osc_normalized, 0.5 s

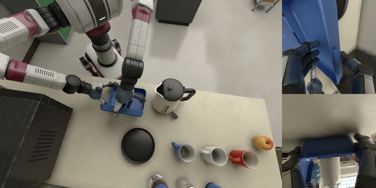R 529 -185 909, 42 58 -70, -77 63 6, 123, tips 0 -75 144, 23 65 148, 0 66 148, -23 74 146. L 662 -207 1029, 24 -54 -81, 35 -73 59, 46, tips 0 33 145, 23 -31 147, 0 -31 147, -23 -31 147. Camera 822 -221 1633, -26 23 -94, 60 80 3

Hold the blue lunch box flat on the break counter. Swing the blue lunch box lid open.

[-0.001, 0.000, 0.006, 0.000, 0.000, 0.000, -0.71, 0.000, -0.009, 0.001, 0.000, 0.000, 0.000, 0.000, 0.000, 0.000, 0.000, 0.000, 0.000, 0.008, -0.011, -0.011, -0.009, -0.011, -0.003, 0.26, 0.000, 0.000, 0.000, 0.000, 0.000, 0.000, 0.000, 0.000, 0.000, 0.000, 0.000, 0.000]
